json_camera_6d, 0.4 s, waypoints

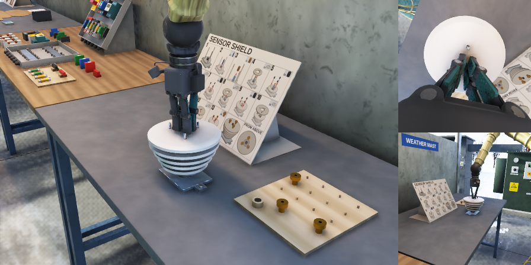R -36 -21 982, 0 90 43, 54 -36 76, 8. Camera 555, 0 -90 -43
{"arm": {"position": [-0.036, -0.021, 0.982], "rotation": [-0.842, -0.235, 0.486, 0.540, -0.362, 0.760], "gripper": 0.008}}

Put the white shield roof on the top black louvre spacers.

{"arm": {"position": [-0.036, -0.020, 0.982], "rotation": [-0.842, -0.235, 0.486, 0.540, -0.363, 0.760], "gripper": 0.019}}
